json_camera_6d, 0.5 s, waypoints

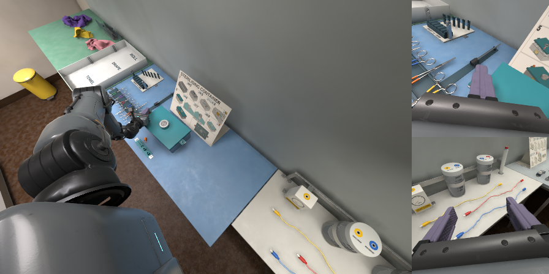R 275 531 460, 94 12 33, 12 78 -62, 94. L -377 -173 995, 16 -67 72, 98 16 -8, 0. Base. Head 57 64. Camera 929, 0 -45 -89
{"right": {"position": [0.275, 0.531, 0.460], "rotation": [0.329, -0.620, -0.713, 0.122, 0.776, -0.619], "gripper": 0.094}, "left": {"position": [-0.377, -0.173, 0.995], "rotation": [0.064, -0.724, -0.687, 0.984, 0.159, -0.076], "gripper": 0.000}, "base": [0.000, 0.000, 0.000], "head": [0.989, 1.108]}

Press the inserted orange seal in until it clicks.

{"right": {"position": [0.275, 0.532, 0.460], "rotation": [0.328, -0.620, -0.712, 0.122, 0.776, -0.619], "gripper": 0.094}, "left": {"position": [-0.374, -0.160, 1.004], "rotation": [0.072, -0.742, -0.667, 0.983, 0.166, -0.078], "gripper": 0.000}, "base": [0.000, 0.000, 0.001], "head": [0.977, 1.110]}
